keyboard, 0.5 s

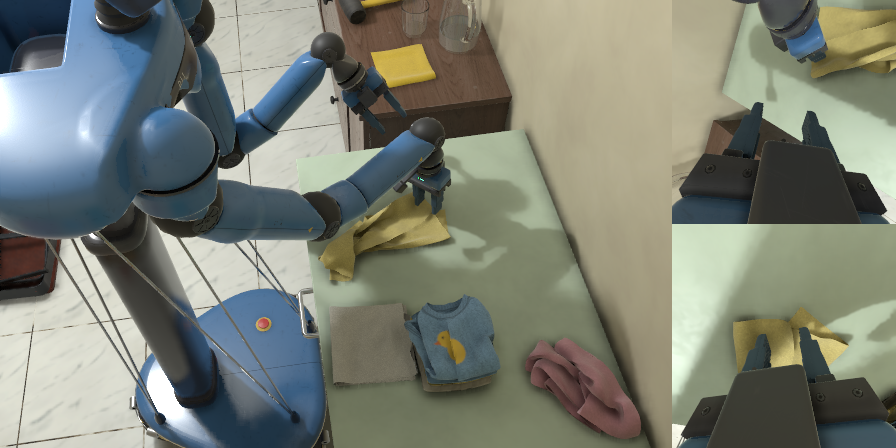R 156 1338 1018, 6 100 -5, 77 -8 -63, 38. L 71 1183 1144, 60 77 -20, -79 54 -31, 51. Base. Camera 2172, -4 81 58, 100 5 0

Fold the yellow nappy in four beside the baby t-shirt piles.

R> d3 f18 w1
